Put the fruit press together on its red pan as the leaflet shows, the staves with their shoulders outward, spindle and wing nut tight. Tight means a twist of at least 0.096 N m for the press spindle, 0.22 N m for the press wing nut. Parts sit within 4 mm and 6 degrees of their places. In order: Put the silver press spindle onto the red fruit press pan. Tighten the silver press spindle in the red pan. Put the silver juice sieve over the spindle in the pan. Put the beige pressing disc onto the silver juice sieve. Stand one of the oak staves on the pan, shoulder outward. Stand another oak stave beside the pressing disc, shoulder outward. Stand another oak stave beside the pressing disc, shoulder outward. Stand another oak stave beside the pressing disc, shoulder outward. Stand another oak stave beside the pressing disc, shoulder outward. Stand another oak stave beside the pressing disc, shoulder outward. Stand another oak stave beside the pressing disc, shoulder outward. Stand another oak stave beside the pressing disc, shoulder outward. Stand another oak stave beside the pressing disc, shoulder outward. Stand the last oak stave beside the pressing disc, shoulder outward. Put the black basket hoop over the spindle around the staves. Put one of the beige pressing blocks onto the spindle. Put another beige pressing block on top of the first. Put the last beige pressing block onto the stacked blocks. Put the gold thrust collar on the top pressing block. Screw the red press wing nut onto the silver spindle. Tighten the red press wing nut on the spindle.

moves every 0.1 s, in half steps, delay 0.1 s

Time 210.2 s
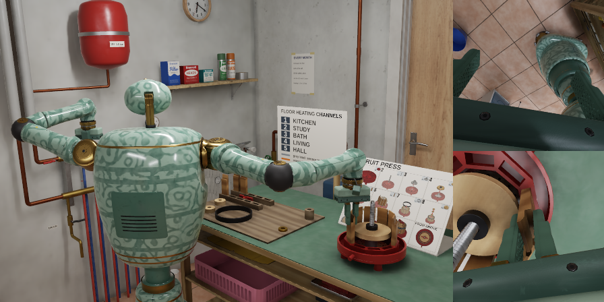C512 R604639605499600497401498488013e541585574 L346601729499600500599501490110e302558675

hold
hold
hold
R502502500
R504506500
R504510500
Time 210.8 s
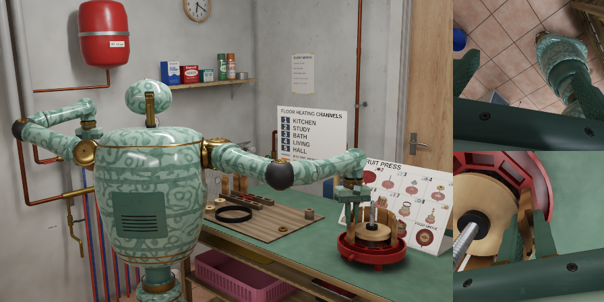C512 R604639605498600498401498488013e541584574 L347601729499600500599501490110e302558675

R504514500
R504516500
R504518500500500498500
hold
hold
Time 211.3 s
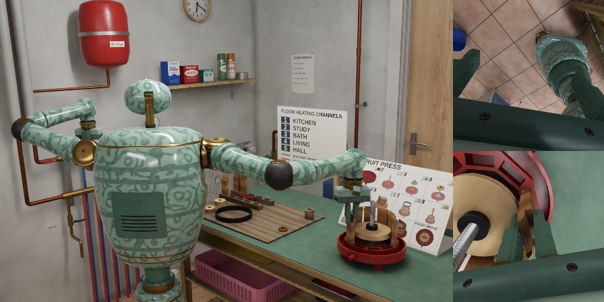C512 R604639605499600498401499488013e541585574 L346601729500600500599500490110e302558675

R504506502
R504498502
R504488502
R502480502
R502476500
R502478500
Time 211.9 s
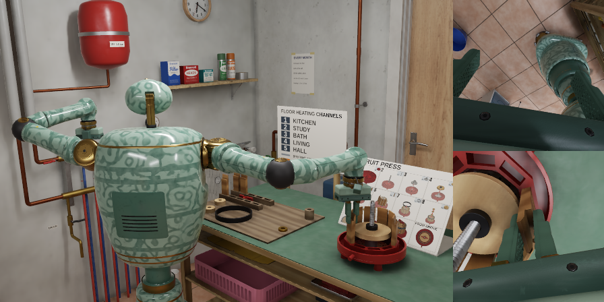C512 R604637605498600497401498488013e541583574 L347601729499600500599501490110e302558675

R502486500
hold
hold
hold
R502496502
R502492502498502496500
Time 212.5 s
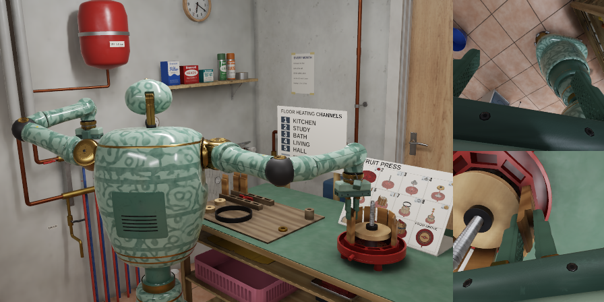C512 R604634605498600498401498488013e541581574 L347601729499600500599501490110e302558675

hold
R502500500
R502506500
R502510500
R502510500
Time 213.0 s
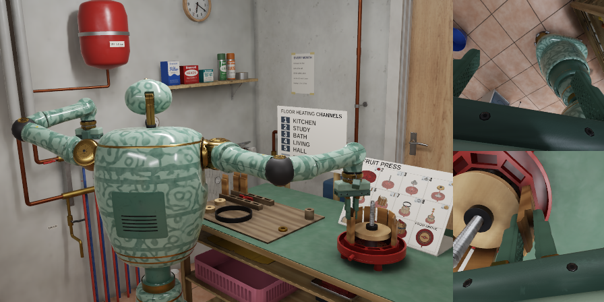C512 R604634605499600497401499489013e541581574 L347601729499600500599501490110e302558675

R502510502
R502510502
R504510500
R504510500500500498500
R502510502
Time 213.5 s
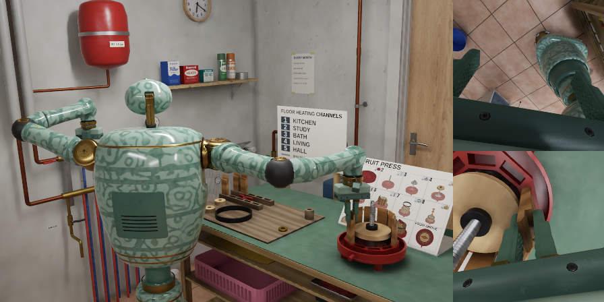C512 R604637605499600497401499489013e541583574 L347601729499600500599501490110e302558675

R502510502
R504510500
R504510500e496516498
R504512500
R504514500
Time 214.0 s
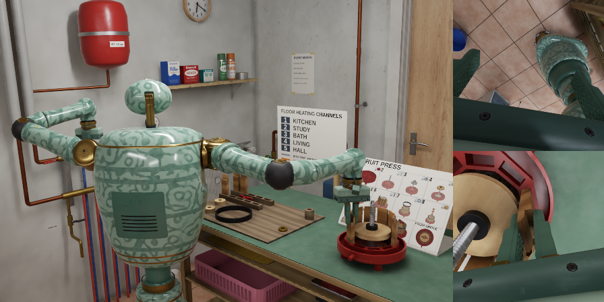C512 R604639605499600496401499489013e541584574 L346601729499600500599501490110e302558675

R502500500500500500500
hold
hold
hold
hold
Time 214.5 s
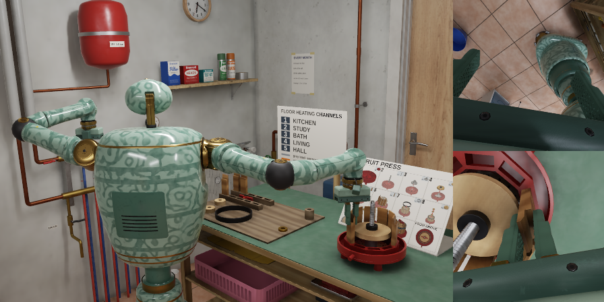C512 R604639605499600496401498489013e541584574 L347601729499600500599501490110e302558675

hold
R504502502500500498500
R504506502
R504510500
R504514500
R504518500
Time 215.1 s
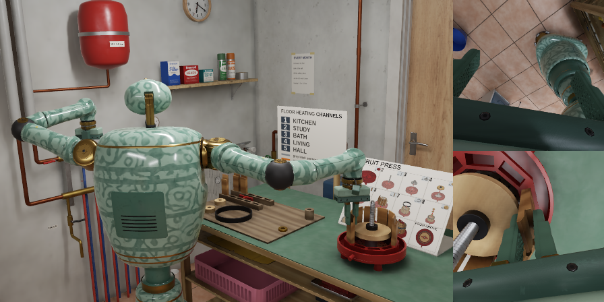C512 R604639605499600496401499488013e541584574 L346601729499600500599500490110e302558675

hold
R504502500500500500500
hold
hold
hold
hold
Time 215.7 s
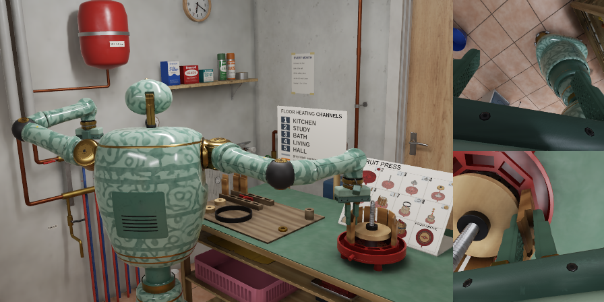C512 R604639605498600496401498488013e541584574 L347601729499600500599501490110e302558675

hold
R502492502
R502484502
R502478502502500496500
R502476502
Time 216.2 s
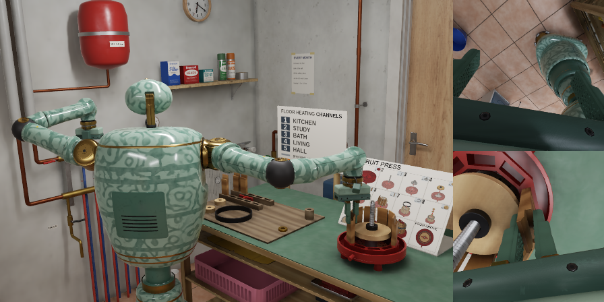C512 R604637605499600496401498488013e541583574 L347601729499600500599501490110e302558675

R502476502
R502480502
R502486502
hold
hold
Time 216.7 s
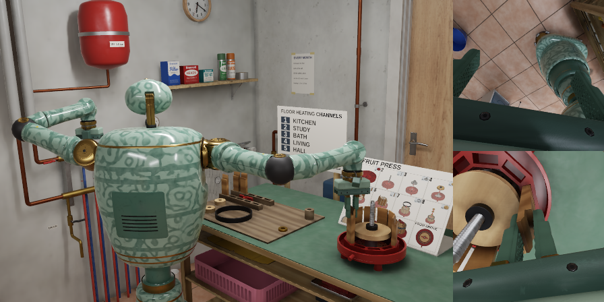C512 R604633605499600496401499488013e541580574 L347601729499600500599501490110e302558675

hold
R504500502
R506504501502502498500
R506508503504502498500
R506510503
R506512503
R506512503
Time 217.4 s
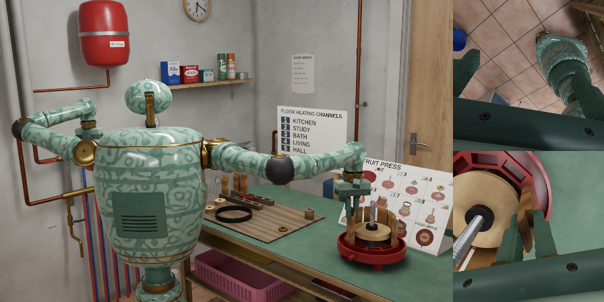C512 R604634605499600497401498489013e541581574 L347601729499600500599501490110e302558675

R504512504
R504512504
R504512502502500496500
R506512501
R506512503
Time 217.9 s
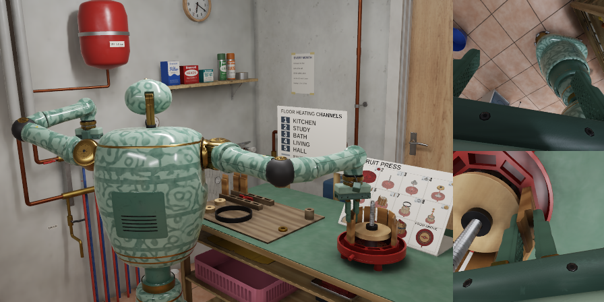C512 R604637605499600497401498489013e541582574 L347601729499600500599501490110e302558675

R506512503
R506512503
R506512503
R502500500500500500500
R504500502500500498500
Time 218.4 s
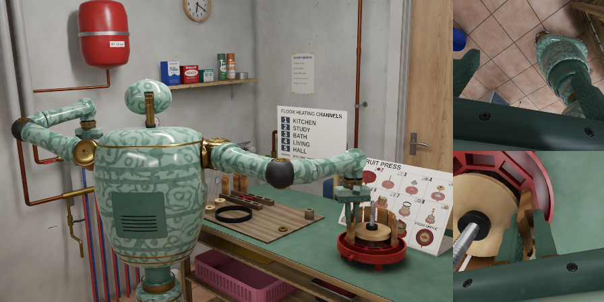C512 R604639605499600497401498489013e541584574 L346601729499600500599500490110e302558675

hold
hold
hold
hold
hold
R506504501504502496500
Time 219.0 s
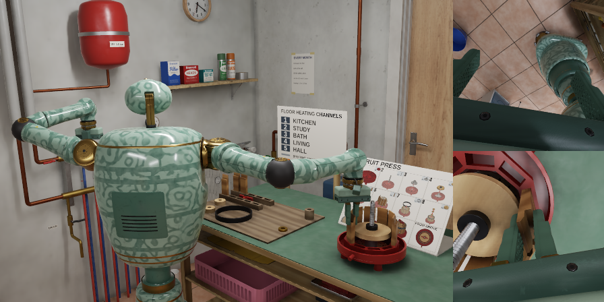C512 R604639605498600496401498488013e541583574 L347601729499600500599501490110e302558675

R506508501
R506510503502500496500
R506514503
hold
hold
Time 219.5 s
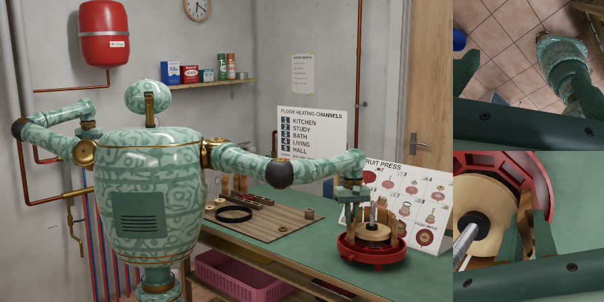C512 R604639605499600497401499489013e541584574 L346601729500600500599500490110e302558675

R506504503
R506496503
R506486503
R506476503
R504474502
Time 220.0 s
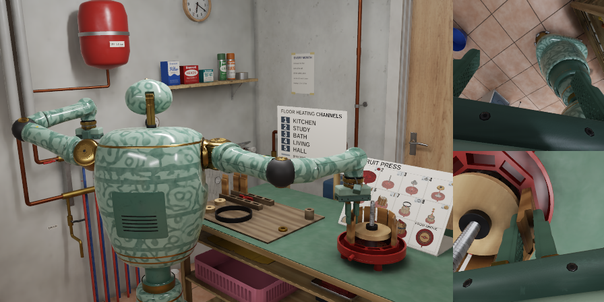C512 R605638605498600497401498489013e541582574 L347601729499600500599501490110e302558675

R504476502
hold
R504494504
hold
hold
R504496504
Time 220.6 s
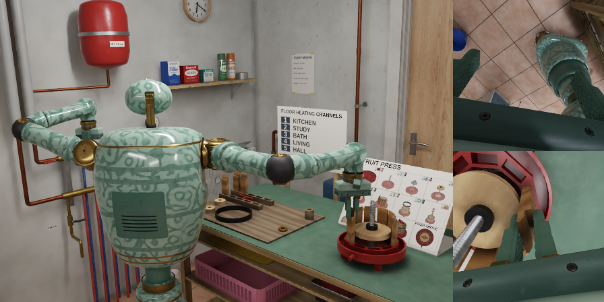C512 R605634605499600496401498489013e541580574 L347601729499600500599501490110e302558675

R504492506501502494500
R503492508
R502498506
R504504506
R504508506
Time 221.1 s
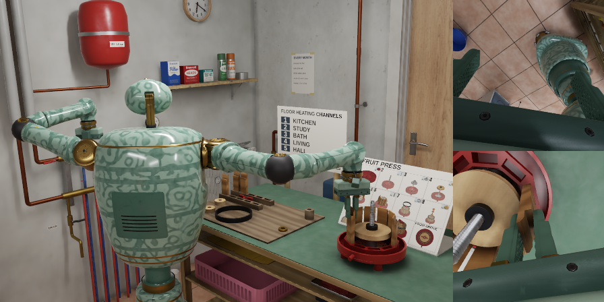C512 R604634605500600496401499489013e541580574 L347601729499600500599501490110e302558675

R506512503
R506512503
R504512504
R504512506
R504512506
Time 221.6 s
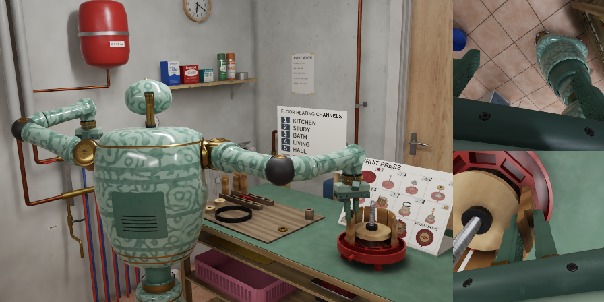C512 R604636605500600496401499490013e541581574 L347601729499600500599501490110e302558675

R506512505
R506512503
R506514505
R506514505
R506514505e496524498
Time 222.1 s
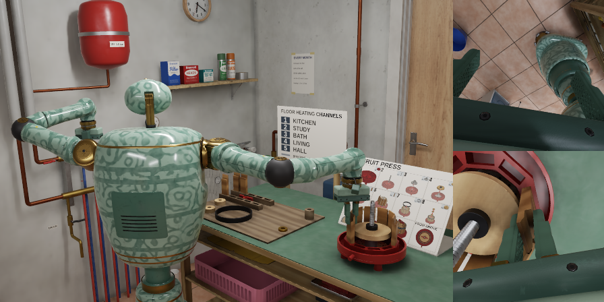C512 R604639605500600496401499489013e541582574 L346601729499600500599501490110e302558675

R504500502500500498500e498502498
R504498504
hold
hold
R504498504502500496500
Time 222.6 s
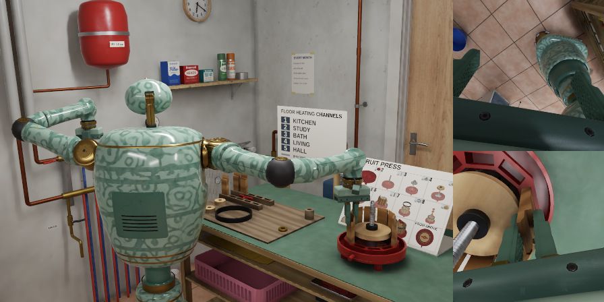C512 R604639605499600496401499489013e541582574 L347601729499600500599501490110e302558675

hold
R506500505501500494500
R506504505
R506508505
R506512505
R506514505
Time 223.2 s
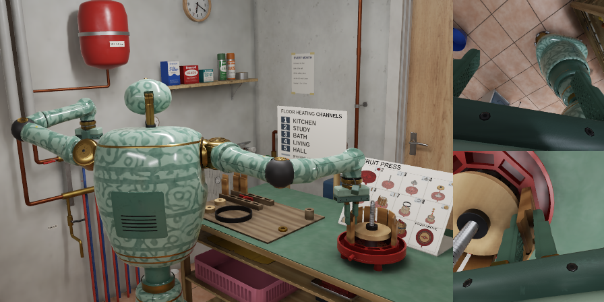C512 R604639605500600496401500489013e541583574 L346601729499600500599500490110e302558675

hold
hold
R506506505
R506496505
R506486505
R506478505
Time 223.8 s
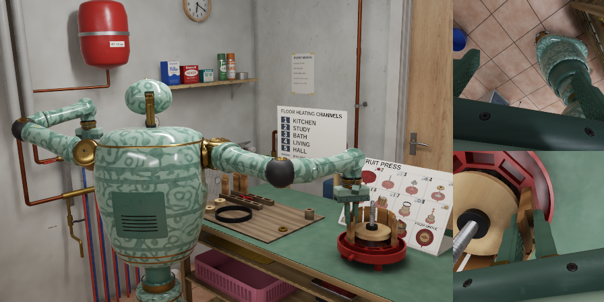C512 R604639605500600496401499489013e541582574 L347601729499600500599501490110e302558675

R504470506503502494500
R504472506
R506484503
R506494503
hold
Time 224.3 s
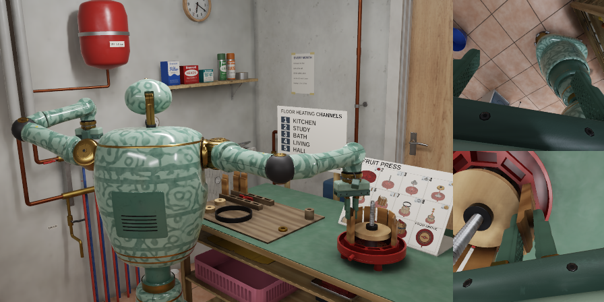C512 R604634606500600496401499489013e541579574 L347601729499600500599501490110e302558675

hold
hold
R506494499504500496500
R506492498506500496500
R506494496
R506498496503500494500
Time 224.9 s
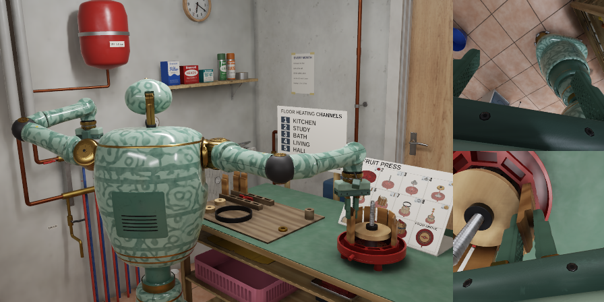C512 R604634605499600498401499489013e541579574 L347601729499600500599501490110e302558675

R508502495
R508508497
R508512499
R508512499
R508512499
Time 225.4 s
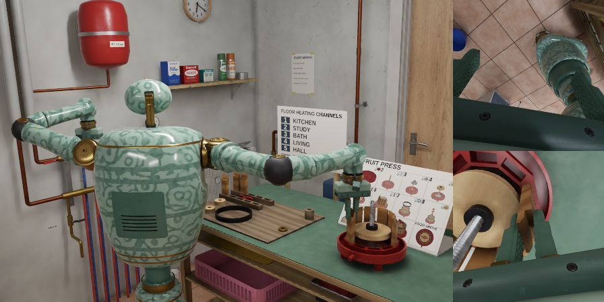C512 R604635605500600500401500489013e540581573 L347601729499600500599501490110e302558675

R508512499
R508512499
R508512499
R508512499
R508512499
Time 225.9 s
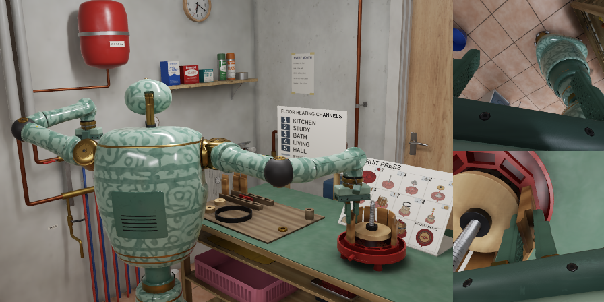C512 R604638605500600500401500489013e540582573 L347601729499600500599501490110e302558675

R508514499
R508512499
R504502500500500500500
R506502499500500498500
hold
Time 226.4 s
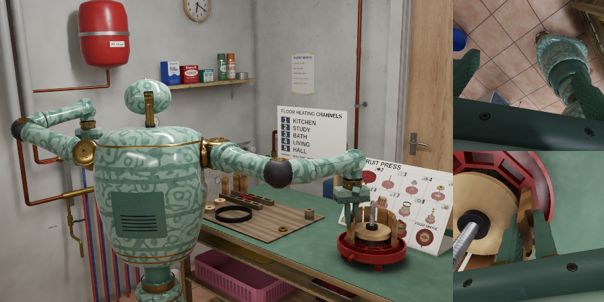C512 R604639605499600500401499489013e540583573 L346601729499600500599500490110e302558675

hold
hold
hold
R508502499
R508504499499500494500
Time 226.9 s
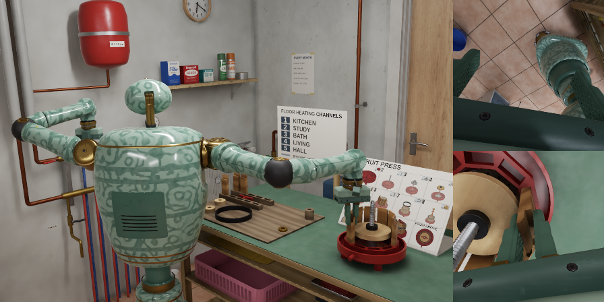C512 R604639605499600500401499489013e540583573 L347601729499600500599501490110e302558675

R508508499
R508512499
R510516499
hold
hold
R508508499
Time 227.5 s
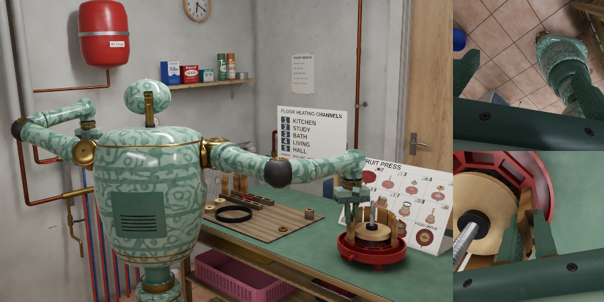C512 R604639605500600500401500489013e540583573 L346601729500600500599500490110e302558675

R508498499
R508488499
R508480499
R506476499
R506478499
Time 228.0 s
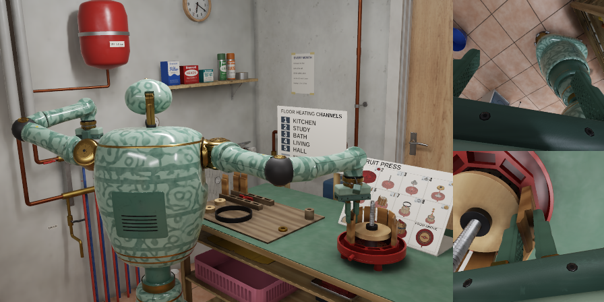C512 R604637605499600499401499488013e540581573 L347601729499600500599501490110e302558675

R506486499
hold
hold
R506460499
R504424500
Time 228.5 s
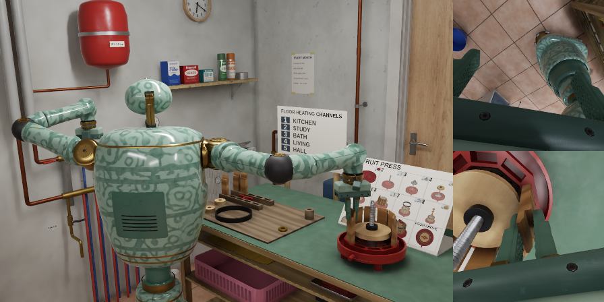C512 R604634605500600499401500488013e540579573 L347601729499600500599501490110e302558675

R500412500e494460499
R498412500
R498416500
R498422500
R498452502
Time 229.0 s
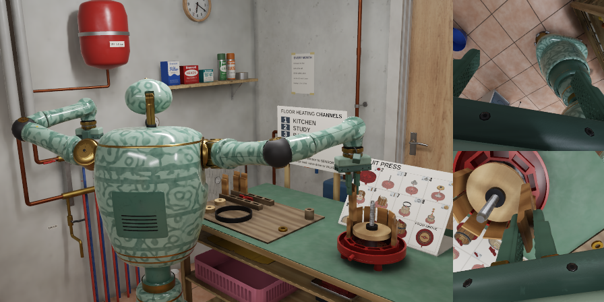C512 R605610605502600499401502489013e539567574 L347601729499600500599501490110e302558675

R500484500
hold
hold
hold
hold
R498528498502500504500
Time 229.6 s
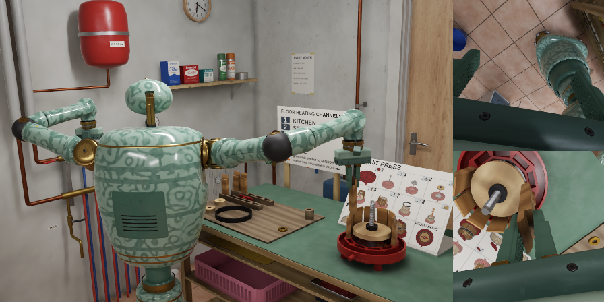C512 R605606605502600499401502489013e539563575 L347601729499600500599501490110e302558675

R496558498505500508500
R498572498e505550494
R500574500
R502574500
R500568500
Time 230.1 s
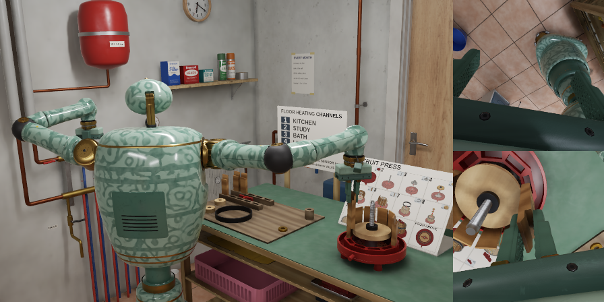C512 R604621605499600501401499489013e540572573 L347601729499600500599501490110e302558675

R500542500
R500512500
hold
hold
hold
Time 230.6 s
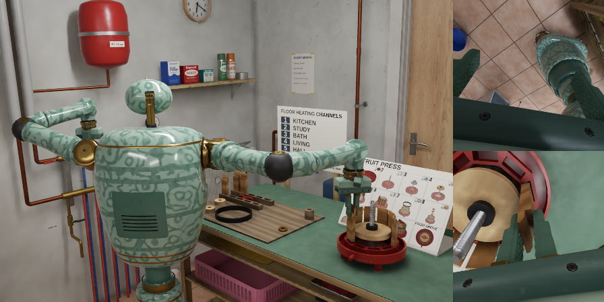C512 R604631605499600501401499489013e540578573 L347601729499600500599501490110e302558675

hold
R500504498
R500508498500498500500
R500508500
R500508500
R500510500
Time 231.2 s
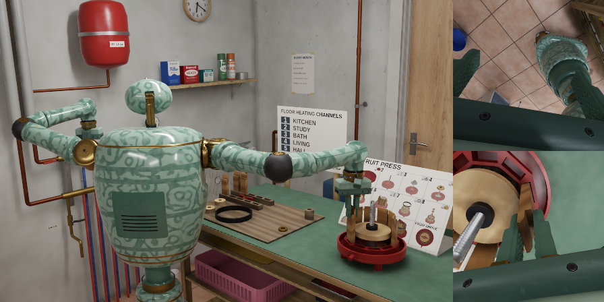C512 R604632605499600501401499488013e540578573 L347601729499600500599501490110e302558675

R500510500498500500500
R500510500
R500510500
R500508500
R500508498
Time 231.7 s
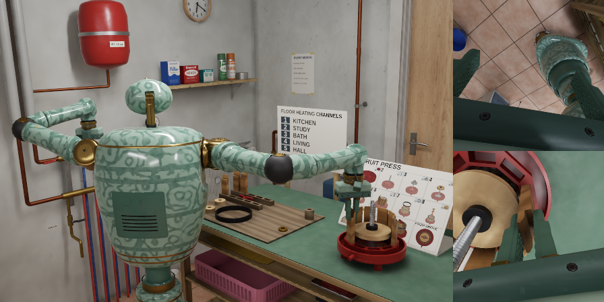C512 R604635605498600500401498488013e540579573 L347601729499600500599501490110e302558675

R500510500
R500510500
R500508500
R500508500
R500510500
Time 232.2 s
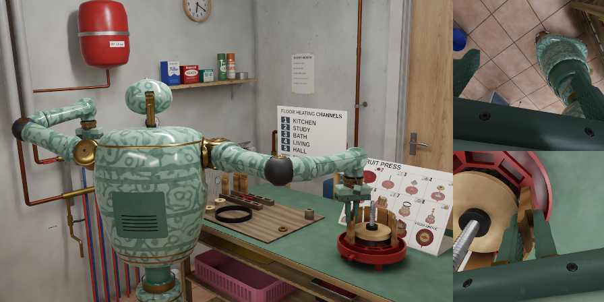C512 R604638605498600500401498488013e540581573 L347601729499600500599501490110e302558675

R500510500
hold
hold
R500500500
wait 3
R500500500500500500515
